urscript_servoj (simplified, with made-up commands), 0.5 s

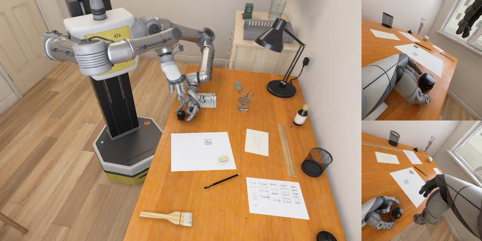R joints 105 14 -76 97 -111 98 -67, 471 162 184, 0 1 -100, 99 -17 0, 60, tips 12 12 134, 26 88 135, 7 88 135, -11 43 71. L joints 4 72 -31 123 -140 13 -88, 468 199 19, 17 -85 -50, -98 -19 -1, 43, tips 12 -10 134, 17 -91 136, 7 -47 77, -11 -45 67. Torso joints 603. Camera 1162 -257 801, -60 38 -70, 54 84 -1
right: servoj([1.8378, 0.2433, -1.3310, 1.6954, -1.9453, 1.7173, -1.1683])
right: rq_move(108)
right: set_thumb([0.012, 0.012, 0.134])
right: set_index([0.026, 0.088, 0.135])
right: set_middle([0.007, 0.088, 0.135])
right: set_ring([-0.011, 0.043, 0.071])
left: servoj([0.0615, 1.2537, -0.5336, 2.1468, -2.4482, 0.2237, -1.5417])
left: rq_move(150)
left: set_thumb([0.012, -0.010, 0.134])
left: set_index([0.017, -0.091, 0.136])
left: set_middle([0.007, -0.047, 0.077])
left: set_ring([-0.011, -0.045, 0.067])
set_torso([0.603])

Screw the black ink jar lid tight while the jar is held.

right: servoj([1.8401, 0.2445, -1.3296, 1.6946, -1.9413, 1.7197, -1.1702])
right: rq_move(107)
right: set_index([0.026, 0.089, 0.135])
right: set_ring([-0.011, 0.043, 0.072])
left: servoj([0.0265, 1.5021, -0.5158, 2.1628, -2.3429, 0.0494, -1.4813])
left: rq_move(141)
left: set_thumb([0.011, -0.008, 0.134])
left: set_index([0.016, -0.094, 0.136])
left: set_middle([0.007, -0.047, 0.080])
left: set_ring([-0.010, -0.044, 0.071])
